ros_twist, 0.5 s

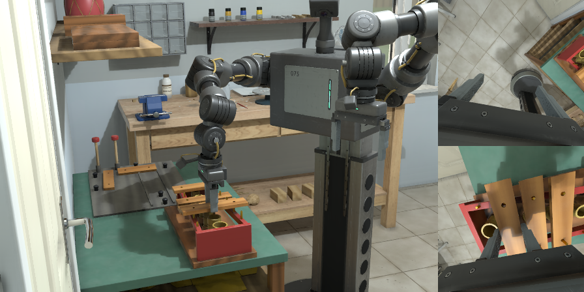R 597 -20 139, 0 -1 -100, -48 -88 1, 41. L 499 389 364, 0 0 -100, 0 -100 0, 110. Base. Camera 1559 967 740, -68 -67 -29, -70 72 -3

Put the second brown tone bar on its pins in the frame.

right_twist: {linear: {x: -0.001, y: -0.001, z: -0.039}, angular: {x: 0.00, y: 0.00, z: 0.00}}
right_gripper: {position: 0.033}
left_twist: {linear: {x: 0.000, y: 0.000, z: 0.000}, angular: {x: 0.00, y: 0.00, z: 0.00}}
left_gripper: {position: 0.110}
cmd_vel: {linear: {x: 0.000, y: 0.000}, angular: {z: 0.000}}
